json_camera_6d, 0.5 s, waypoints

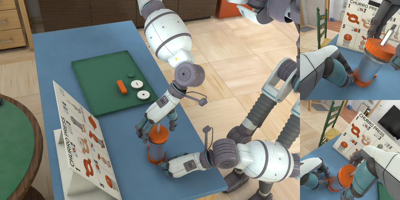R 31 118 1236, -3 70 71, -91 28 -31, 95, tips 21 2 153, 33 116 155, 9 117 154. L 57 245 1291, -47 14 87, 77 -41 49, 0, tips 22 -48 153, 25 -71 155, 8 -56 78. Base. Camera 1065, 3 -74 -67
{"right": {"position": [0.031, 0.118, 1.236], "rotation": [0.418, 0.654, -0.631, -0.908, 0.277, -0.314], "gripper": 0.095, "thumb": [0.021, 0.002, 0.153], "index": [0.033, 0.116, 0.155], "middle": [0.009, 0.117, 0.154]}, "left": {"position": [0.057, 0.245, 1.291], "rotation": [-0.428, -0.899, -0.091, 0.770, -0.415, 0.486], "gripper": 0.000, "thumb": [0.022, -0.048, 0.153], "index": [0.025, -0.071, 0.155], "middle": [0.008, -0.056, 0.078]}, "base": [0.000, 0.000, 0.000]}

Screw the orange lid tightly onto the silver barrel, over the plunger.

{"right": {"position": [0.032, 0.117, 1.238], "rotation": [0.968, 0.208, -0.143, -0.247, 0.662, -0.708], "gripper": 0.094, "thumb": [0.021, 0.002, 0.153], "index": [0.033, 0.114, 0.155], "middle": [0.009, 0.115, 0.155]}, "left": {"position": [0.058, 0.245, 1.291], "rotation": [-0.428, -0.899, -0.090, 0.770, -0.415, 0.485], "gripper": 0.000, "thumb": [0.024, -0.061, 0.149], "index": [0.027, -0.057, 0.150], "middle": [0.008, -0.056, 0.078]}, "base": [0.000, 0.000, 0.000]}
